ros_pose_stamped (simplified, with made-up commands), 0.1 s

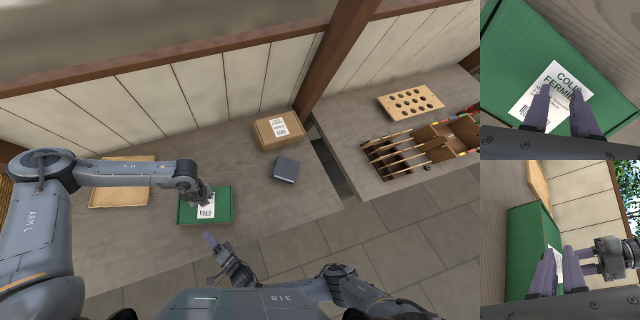R 168 139 112, 70 71 -8, 11 -1 99, 13. L 315 158 103, 0 0 -100, 55 -84 0, 30. Base. Head 0 69. Camera 216 0 840, 36 0 -93, 0 -100 0
right_pose: {position: {x: 0.1677, y: 0.1393, z: 0.1121}, orientation: {x: 0.308, y: 0.666, z: 0.639, w: 0.232}}
right_gripper: {position: 0.0133}
left_pose: {position: {x: 0.3154, y: 0.1579, z: 0.1027}, orientation: {x: 0.959, y: 0.284, z: 0.001, w: 0.001}}
left_gripper: {position: 0.0296}
base: {forward: 0.0000, left: 0.0000, turn_left: 0.000}
head: {pan: -0.001, tilt: 1.200}

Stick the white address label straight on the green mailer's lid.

right_pose: {position: {x: 0.1677, y: 0.1253, z: 0.1191}, orientation: {x: 0.308, y: 0.666, z: 0.639, w: 0.232}}
right_gripper: {position: 0.0224}
left_pose: {position: {x: 0.2884, y: 0.1559, z: 0.1027}, orientation: {x: 0.959, y: 0.284, z: 0.001, w: 0.001}}
